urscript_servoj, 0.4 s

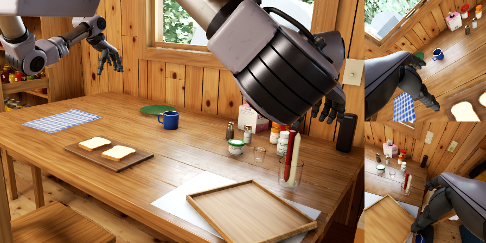R joints -14 53 116 39 -52 42, 460 -430 308, 9 24 -97, 98 -21 3, 96, tips 15 -12 123, 26 105 124, 5 106 125, -16 106 122, -40 102 103. L joints 24 24 90 24 -77 0, 594 425 323, 0 0 -100, -100 0 0, 96, tips 15 12 123, 26 -105 124, 5 -106 125, -16 -106 122, -40 -102 103. Torso joints 688. Base. Camera -371 -622 548, 78 54 -30, 58 -82 2
servoj([-0.2436, 0.9288, 2.0229, 0.6772, -0.9149, 0.7254]) # right
rq_move(0) # right
set_thumb([0.015, -0.012, 0.123]) # right
set_index([0.026, 0.105, 0.124]) # right
set_middle([0.005, 0.106, 0.125]) # right
set_ring([-0.016, 0.106, 0.122]) # right
set_little([-0.040, 0.102, 0.103]) # right
servoj([0.4223, 0.4235, 1.5706, 0.4221, -1.3464, 0.0001]) # left
rq_move(0) # left
set_thumb([0.015, 0.012, 0.123]) # left
set_index([0.026, -0.105, 0.124]) # left
set_middle([0.005, -0.106, 0.125]) # left
set_ring([-0.016, -0.106, 0.122]) # left
set_little([-0.040, -0.102, 0.103]) # left
set_torso([0.688])
set_base([0.000, 0.000, 0.0000])

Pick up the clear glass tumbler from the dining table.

servoj([-0.0199, 0.7963, 1.7696, 0.8666, -0.8401, 0.6520]) # right
servoj([0.4230, 0.4240, 1.5696, 0.4240, -1.3467, 0.0000]) # left
set_base([0.000, 0.000, -0.0001])
